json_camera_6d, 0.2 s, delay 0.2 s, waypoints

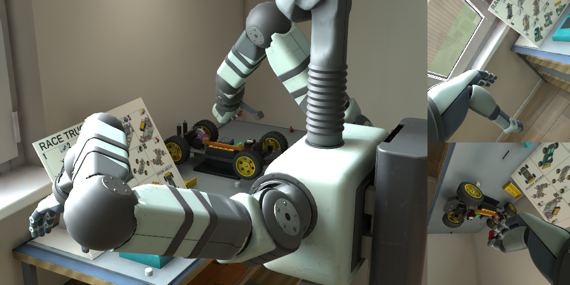R 65 -87 1729, 47 -16 87, -67 58 47, 3, tips 12 29 105, 21 46 105, 5 43 106, -8 36 47. L -269 176 1151, 1 94 34, 77 20 -60, 81, tips 13 16 99, 17 -95 101, 4 -96 102, -11 -96 99. Base. Camera 772, -1 -94 -35
{"right": {"position": [0.065, -0.087, 1.729], "rotation": [0.576, 0.800, -0.168, -0.667, 0.579, 0.468], "gripper": 0.003, "thumb": [0.012, 0.029, 0.105], "index": [0.021, 0.046, 0.105], "middle": [0.005, 0.043, 0.106], "ring": [-0.008, 0.036, 0.047]}, "left": {"position": [-0.269, 0.176, 1.151], "rotation": [0.633, -0.271, 0.725, 0.774, 0.204, -0.599], "gripper": 0.081, "thumb": [0.013, 0.016, 0.099], "index": [0.017, -0.095, 0.101], "middle": [0.004, -0.096, 0.102], "ring": [-0.011, -0.096, 0.099]}, "base": [0.000, 0.000, 0.000]}

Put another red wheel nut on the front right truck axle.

{"right": {"position": [0.066, -0.002, 1.760], "rotation": [0.551, 0.833, -0.059, -0.676, 0.486, 0.554], "gripper": 0.000, "thumb": [0.014, 0.042, 0.101], "index": [0.018, 0.037, 0.102], "middle": [0.005, 0.039, 0.103], "ring": [-0.008, 0.034, 0.048]}, "left": {"position": [-0.268, 0.175, 1.151], "rotation": [0.633, -0.267, 0.726, 0.774, 0.200, -0.601], "gripper": 0.081, "thumb": [0.013, 0.016, 0.099], "index": [0.018, -0.096, 0.100], "middle": [0.003, -0.097, 0.101], "ring": [-0.010, -0.096, 0.099]}, "base": [0.000, 0.000, 0.000]}
